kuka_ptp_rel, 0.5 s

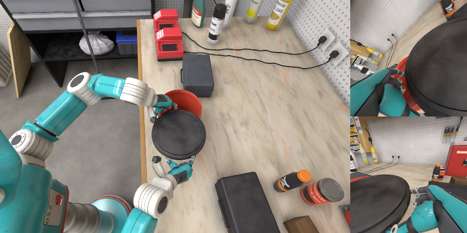R joints 104 19 -86 80 -107 40 -87, 460 79 176, 4 80 -60, 100 -5 -1, 46, tips 10 -6 81, 11 71 81, 4 29 49, -7 26 44, -14 26 39. L joints 109 52 -77 88 68 -92 59, 430 229 180, 4 -9 -99, -90 -44 0, 47, tips 10 8 79, 10 -70 79, 4 -28 49, -6 -27 43, -14 -26 39. Torso joints 356. Camera 397 -106 714, 10 52 -85, 99 -12 4

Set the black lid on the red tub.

R: PTP_REL {A1 -3.79, A2 -22.25, A3 0.15, A4 -21.70, A5 -13.93, A6 -5.80, A7 14.72}
R: GRIP(31.2)
R: SET_thumb({thumb_x 0.2, thumb_y 1.3, thumb_z 1.0})
R: SET_index({index_x 0.0, index_y -1.2, index_z 0.1})
L: PTP_REL {A1 -1.66, A2 0.96, A3 2.32, A4 -25.16, A5 1.82, A6 9.74, A7 -29.56}
L: GRIP(46.2)
L: SET_index({index_x -0.3, index_y 1.2, index_z 1.1})
